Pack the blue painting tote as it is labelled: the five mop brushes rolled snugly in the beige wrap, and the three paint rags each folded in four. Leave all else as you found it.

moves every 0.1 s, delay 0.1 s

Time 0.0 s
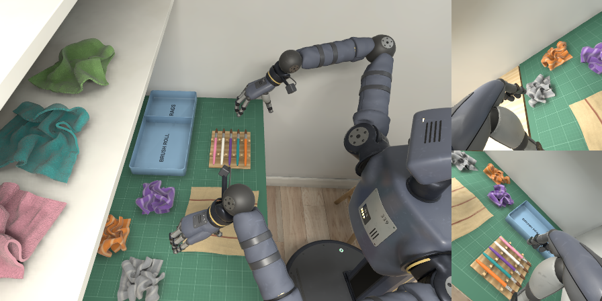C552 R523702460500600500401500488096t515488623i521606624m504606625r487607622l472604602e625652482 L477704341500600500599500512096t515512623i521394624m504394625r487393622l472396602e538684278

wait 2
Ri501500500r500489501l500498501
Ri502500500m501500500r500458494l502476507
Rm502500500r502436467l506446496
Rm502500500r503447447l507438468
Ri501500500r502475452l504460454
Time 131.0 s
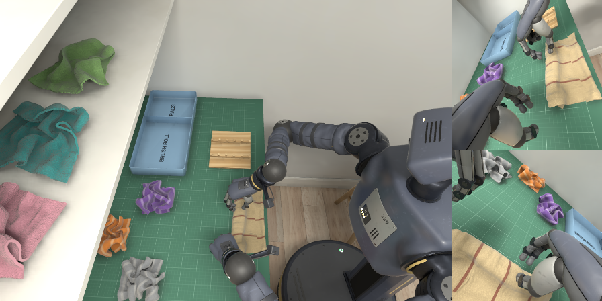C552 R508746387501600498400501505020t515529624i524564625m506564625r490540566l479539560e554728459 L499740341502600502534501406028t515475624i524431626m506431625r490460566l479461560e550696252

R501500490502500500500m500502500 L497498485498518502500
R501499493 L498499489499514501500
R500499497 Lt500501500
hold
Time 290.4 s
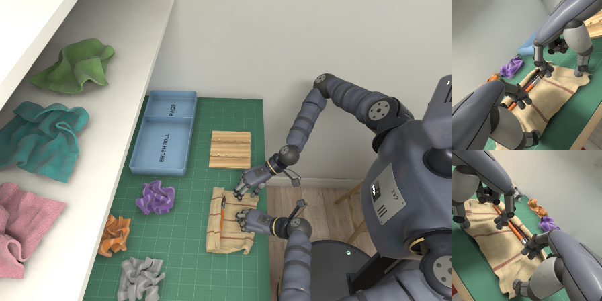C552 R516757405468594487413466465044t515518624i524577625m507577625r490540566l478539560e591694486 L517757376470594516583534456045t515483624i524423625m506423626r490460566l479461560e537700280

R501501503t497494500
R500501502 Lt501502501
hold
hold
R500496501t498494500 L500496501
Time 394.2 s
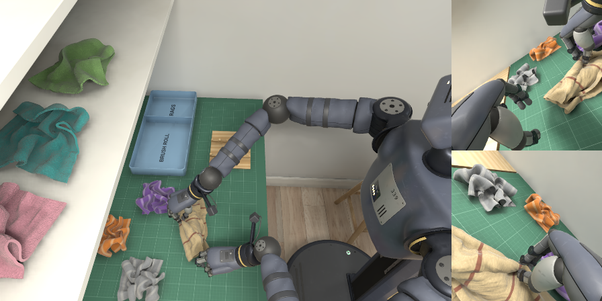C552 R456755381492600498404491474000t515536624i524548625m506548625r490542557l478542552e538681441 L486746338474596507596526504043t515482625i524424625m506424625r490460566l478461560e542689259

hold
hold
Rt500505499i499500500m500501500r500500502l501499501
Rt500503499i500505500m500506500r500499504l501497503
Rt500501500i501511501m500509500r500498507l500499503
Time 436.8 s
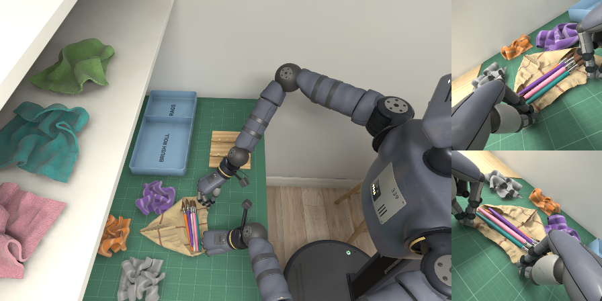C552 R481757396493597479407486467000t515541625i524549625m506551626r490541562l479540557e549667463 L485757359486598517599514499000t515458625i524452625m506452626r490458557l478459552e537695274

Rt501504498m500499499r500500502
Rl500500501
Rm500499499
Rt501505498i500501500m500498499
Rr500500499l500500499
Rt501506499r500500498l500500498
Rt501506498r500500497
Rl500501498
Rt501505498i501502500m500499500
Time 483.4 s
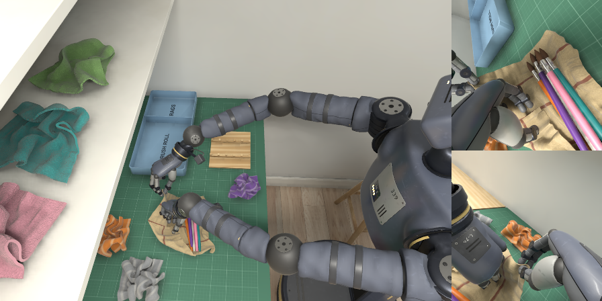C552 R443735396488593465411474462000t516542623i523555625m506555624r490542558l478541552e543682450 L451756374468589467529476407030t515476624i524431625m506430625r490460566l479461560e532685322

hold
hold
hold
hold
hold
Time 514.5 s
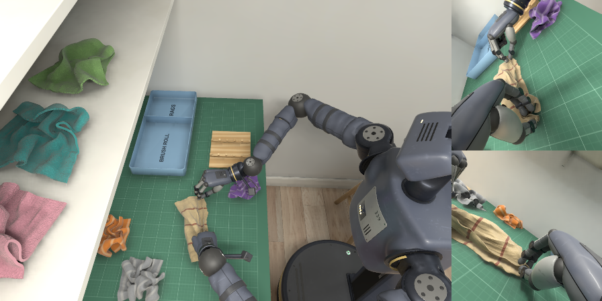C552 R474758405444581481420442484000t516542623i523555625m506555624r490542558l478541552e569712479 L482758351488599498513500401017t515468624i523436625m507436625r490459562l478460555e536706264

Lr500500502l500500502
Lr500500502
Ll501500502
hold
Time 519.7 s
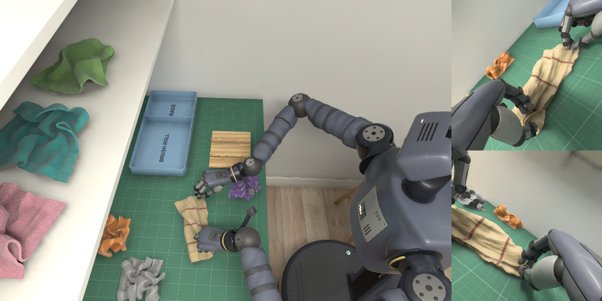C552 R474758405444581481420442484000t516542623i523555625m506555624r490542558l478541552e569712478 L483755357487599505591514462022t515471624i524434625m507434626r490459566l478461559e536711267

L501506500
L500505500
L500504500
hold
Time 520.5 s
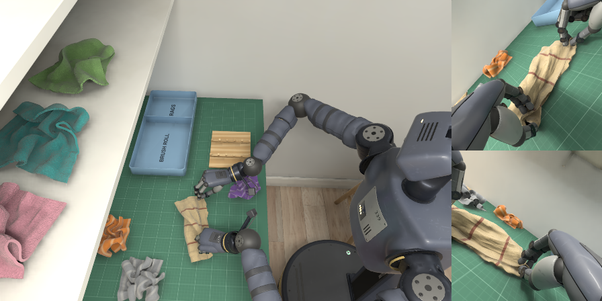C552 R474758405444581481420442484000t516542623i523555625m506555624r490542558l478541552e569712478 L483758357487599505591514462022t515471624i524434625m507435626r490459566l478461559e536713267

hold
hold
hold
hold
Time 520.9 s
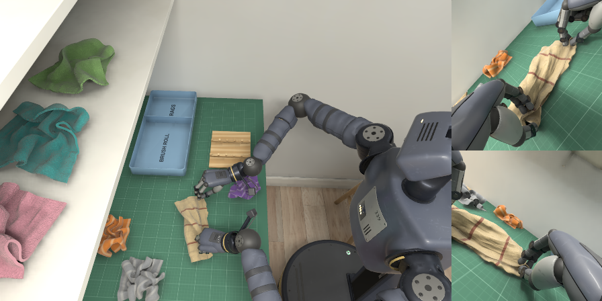C552 R474758405444581481420442484000t516542623i523555625m506555624r490542558l478541552e569712478 L483758357487599505591514462022t515471624i524434625m507435626r490459566l478461559e536713267

hold
hold
hold
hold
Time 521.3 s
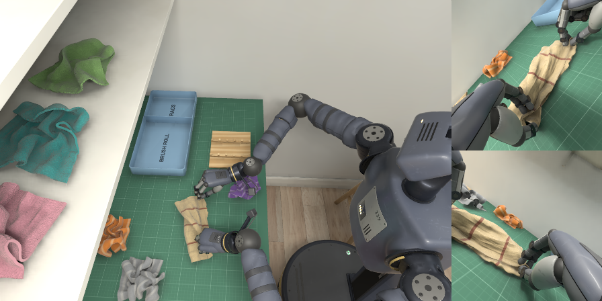C552 R474758405444581481420442484000t516542623i523555625m506555624r490542558l478541552e569712478 L483758357487599505591514462022t515471624i524434625m507435626r490459566l478461559e536713267

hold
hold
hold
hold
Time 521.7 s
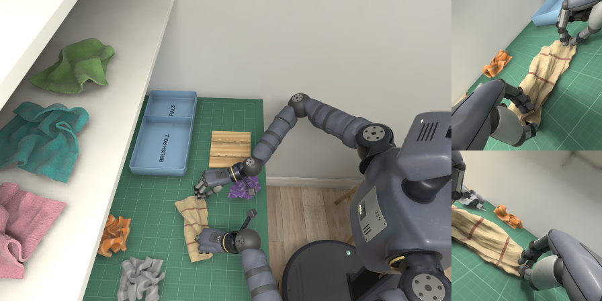C552 R474758405444581481420442484000t516542623i523555625m506555624r490542558l478541552e569712478 L483758357487599505591514462022t515471624i524434625m507435626r490459566l478461559e536713267

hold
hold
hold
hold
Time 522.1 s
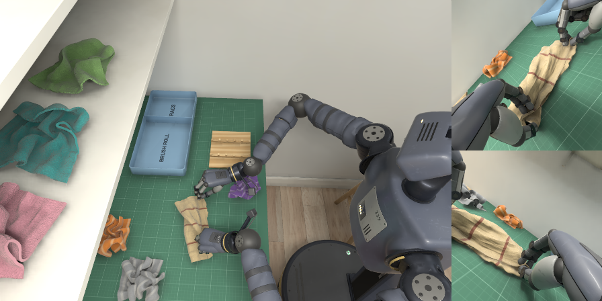C552 R474758405444581481420442484000t516542623i523555625m506555624r490542558l478541552e569712478 L483758357487599505591514462022t515471624i524434625m507435626r490459566l478461559e536713267

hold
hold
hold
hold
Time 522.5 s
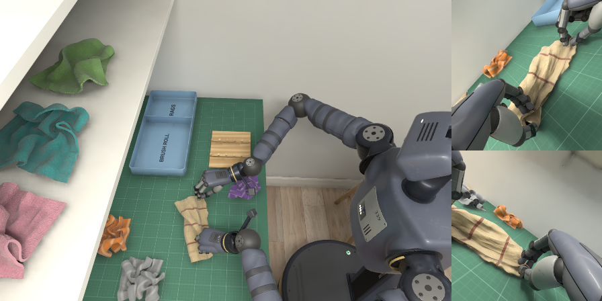C552 R474758405444581481420442484000t516542623i523555625m506555624r490542558l478541552e569712478 L483758357487599505591514462022t515471624i524434625m507435626r490459566l478461559e536713267

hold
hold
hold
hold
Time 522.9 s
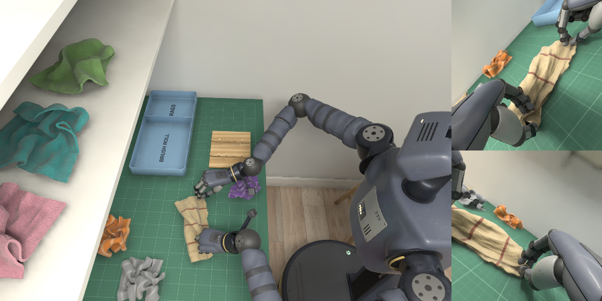C552 R474758405444581481420442484000t516542623i523555625m506555624r490542558l478541552e569712478 L483758357487599505591514462022t515471624i524434625m507435626r490459566l478461559e536713267

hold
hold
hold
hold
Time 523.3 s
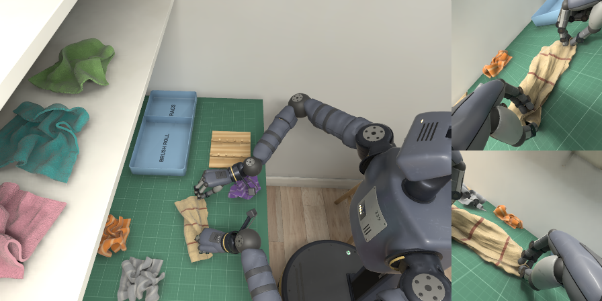C552 R474758405444581481420442484000t516542623i523555625m506555624r490542558l478541552e569712478 L483758357487599505591514462022t515471624i524434625m507435626r490459566l478461559e536713267

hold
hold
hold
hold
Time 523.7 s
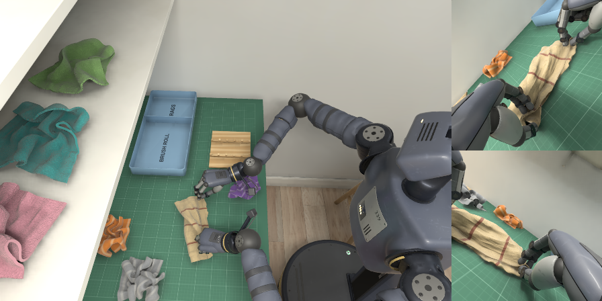C552 R474758405444581481420442484000t516542623i523555625m506555624r490542558l478541552e569712478 L483758357487599505591514462022t515471624i524434625m507435626r490459566l478461559e536713267

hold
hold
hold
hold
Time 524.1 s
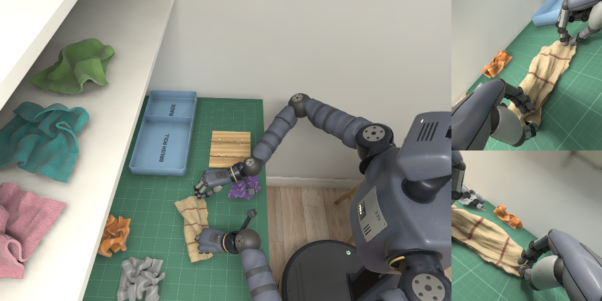C552 R474758405444581481420442484000t516542623i523555625m506555624r490542558l478541552e569712478 L483758357487599505591514462022t515471624i524434625m507435626r490459566l478461559e536713267

Lt500499500i500501500m500502500
L499500500t501494499i500503500m500504499r500500499l501499499
Lt501493498i500503499r500500497l501499497
L499499501t501493498i500503499m500503498
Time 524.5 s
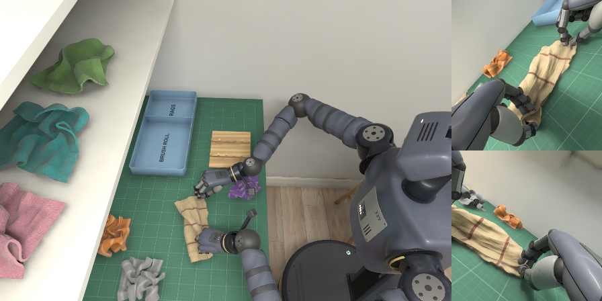C552 R474758405444581481420442484000t516542623i523555625m506555624r490542558l478541552e569712478 L483758357487599505591514462017t515469624i524436625m507437625r490459565l479461559e536713267

Lt500496499i499503499m500502499r500500497
Lr500500497l500500498
L499500500l500500498
Lr500500497l500499498
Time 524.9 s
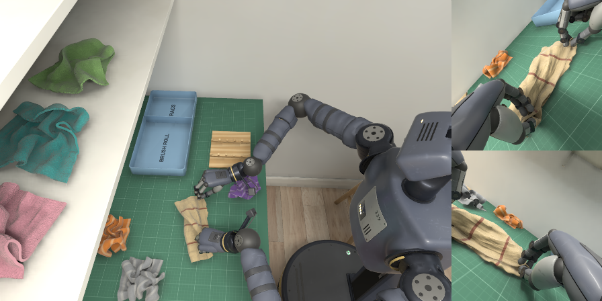C552 R474758405444581481420442484000t516542623i523555625m506555624r490542558l478541552e569712478 L483758357487599505591514462009t516464622i523439624m507439624r490459562l479460556e536713268

Lt500499500m500501500r500499497l501499498
L500499500l501499498
Lr500499498l500499498
Lt500499500i500501500m500501500r500499498
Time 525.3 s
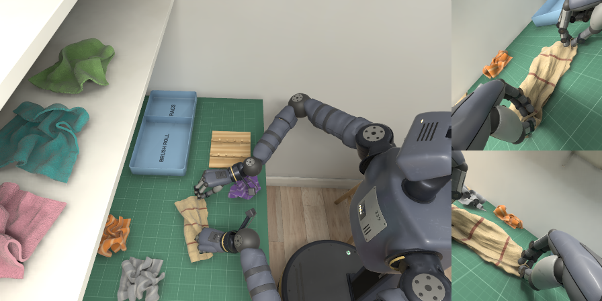C552 R474758405444581481420442484000t516542623i523555625m506555624r490542558l478541552e569712478 L483758357487599505591514462008t516463622i523439624m507440624r490459559l479459553e536713268

L500500500
hold
Lt500499500
Lm500501500
hold
Li500501500
Lt500499500
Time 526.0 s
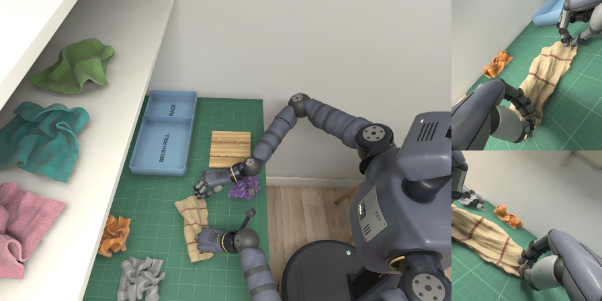C552 R474758405444581481420442484000t516542623i523555625m506555624r490542558l478541552e569712478 L483758357487599505591514462005t516461622i523440624m507442624r490458557l478459552e536713268

hold
Lm500501500
Li500501500
hold
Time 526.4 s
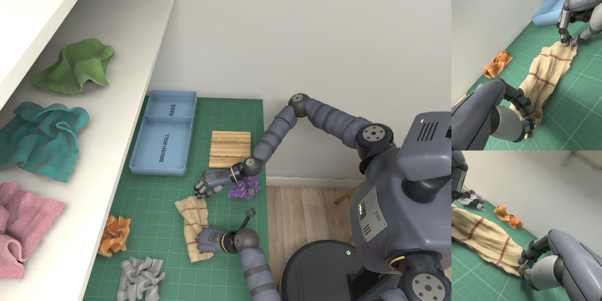C552 R474758405444581481420442484000t516542623i523555625m506555624r490542558l478541552e569712478 L483758357487599505591514462004t516461623i523441624m507442624r490458557l478459552e536713268

Lt500499500
hold
Lm500501500
Li500501500
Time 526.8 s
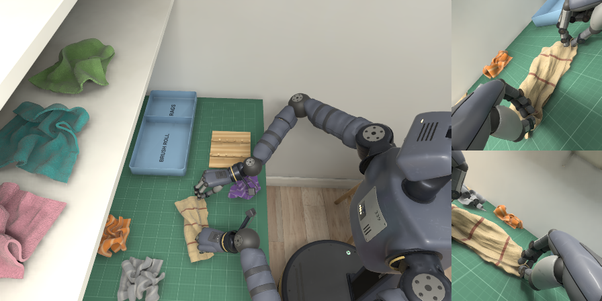C552 R474758405444581481420442484000t516542623i523555625m506555624r490542558l478541552e569712478 L483758357487599505591514462002t516460623i523442624m507443624r490458557l478459552e536713268

hold
Lt500499500
Lm500501500
hold
Li500501500
Lt499499500
Lm500501500
hold
Lt500499500i500501500
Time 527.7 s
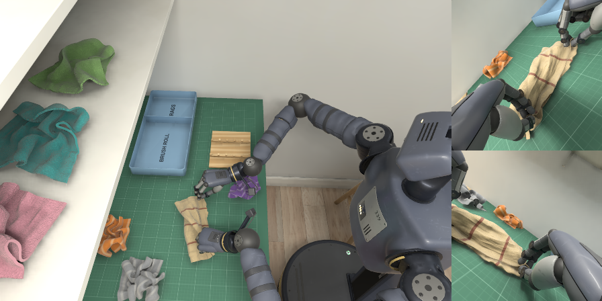C552 R474758405444581481420442484000t516542623i523555625m506555624r490542558l478541552e569712478 L483758357487599505591514462000t515459623i523444624m507444624r490458557l478459552e536713268

R501500499500499499500 Lm499501500
R502499498500497495500 Lt500498500
R502497497501496492500 L499499501i500501500m500502500
R502496497501495491500 Lt500498499
R503498496500495490500 Lt500498499i500502500m500502499
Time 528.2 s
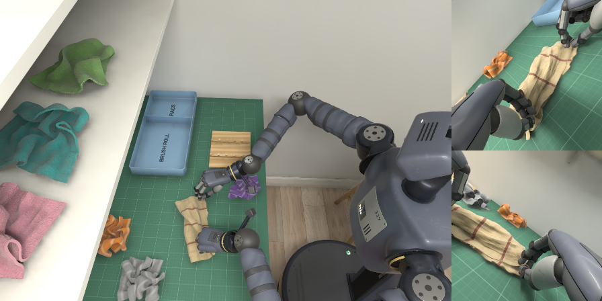C552 R475758404450584480417447481000t516542623i523555625m506555624r490542558l478541552e568709479 L482758358487599505591514462000t515458623i523444624m506445625r490458557l478459552e536712268

R502498497500495490500e491475498 L500500501t500497499m500502499
R502498495501495491500 L500499501500499500500
R501499494501496492500 L499499501500498500500
R500500494501497493500 L499500501500498500500
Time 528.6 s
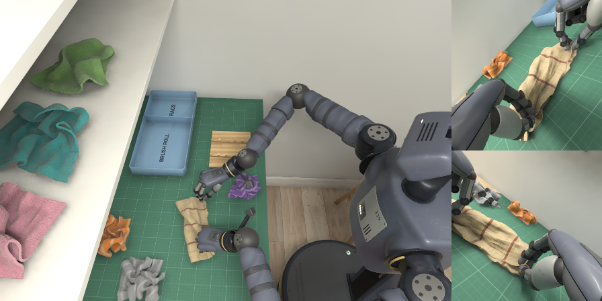C552 R476757403464591477412459475000t516542623i523555625m506555624r490542558l478541552e565699478 L482757358487599505592514462000t515458623i523445625m506446624r490458557l478459552e536713268

R499500494502497494500 L500500501500498500500i500502499
R499500493502496494500 L500500501500498500500
R499500493501497494500 L500500501500497500500
R499500493501497495500 L499500501500497500500
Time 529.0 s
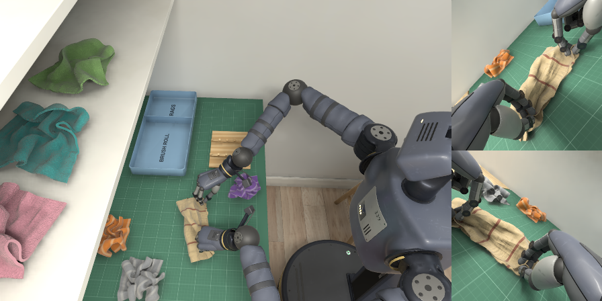C552 R476758400474594478410468469000t516542623i523555625m506555624r490542558l478541552e560692475 L482757359487599505593514465000t515458623i523445624m506446624r490458557l478459552e535713270

R498500494502497495500 L499500501500498500500
R498500495501498496500 L498500501e498497503
R497500497501499498500 L497501500500499500500e498497503
R496500499 L496500500
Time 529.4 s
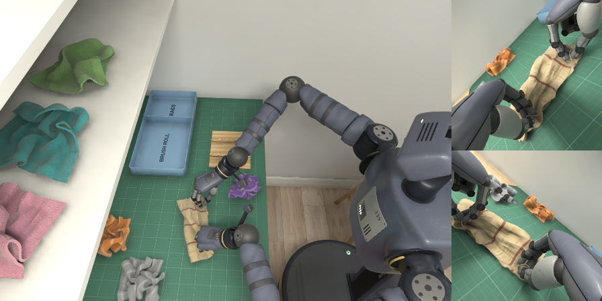C552 R476758397482596478410475465000t516542623i523555625m506555624r490542558l478541552e556685471 L481758359487599504594514468000t515458623i523445624m506446624r490458557l478459552e535713271

R495500499 L496501500
R496501500 L496501500
R496501499 L496501500
R496501499 L496500499
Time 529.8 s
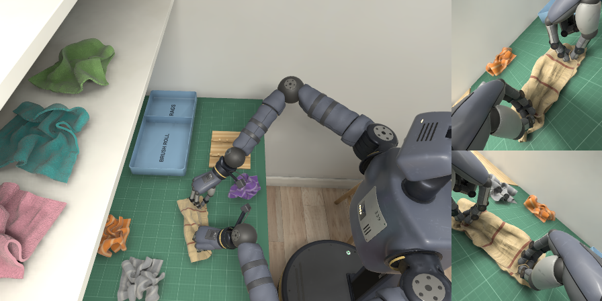C552 R474758397483596479410476465000t516542623i523555625m506554624r490542558l478541552e554684469 L480758359487599504594514469000t515458623i523445624m506446624r490458557l478459552e534712272

R496501499 L496500499
R496501500 L496500499
R495500499 L496500500
R495500499 L495501500
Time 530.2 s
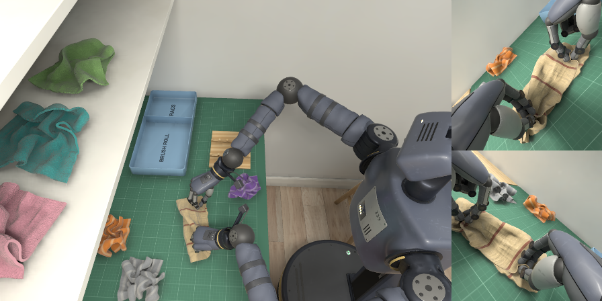C552 R472758397483596479410476465000t516542623i523555625m506554624r490542558l478541552e553684468 L478758359487599504594514469000t515458623i523445624m506446624r490458557l478459552e534712272

R495500500 L495501500
R496501500 L496501499
R496501499 L496500499
R497501499 L496500500
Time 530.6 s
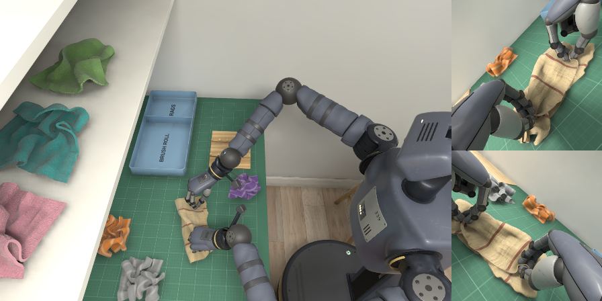C552 R470758396483596479410476465000t516542623i523555625m506554624r490542558l478541552e552684466 L476758359487599504594514469000t515458623i523445624m506446624r490458557l478459552e534712272

R498500500 L498500500
R499500500
hold
hold
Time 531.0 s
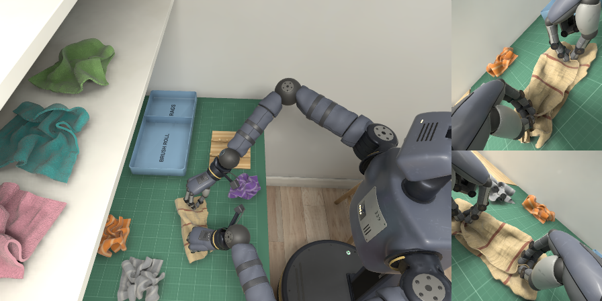C552 R469759396483596479410476465000t516542623i523555625m506554624r490542558l478541552e551684465 L475758358487599504594514469000t515458623i523445624m506446624r490458557l478459552e534712273

hold
hold
hold
hold
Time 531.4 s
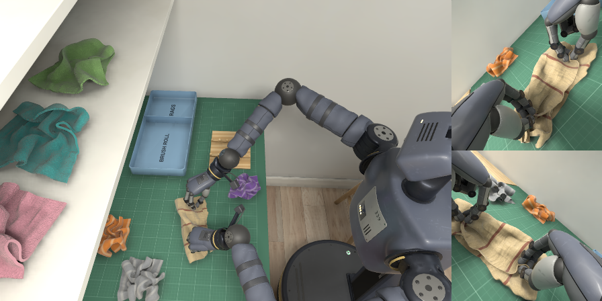C552 R469759396483596479410476465000t516542623i523555625m506554624r490542558l478541552e551684465 L475758358487599504594514469000t515458623i523445624m506446624r490458557l478459552e534712273

hold
hold
hold
hold
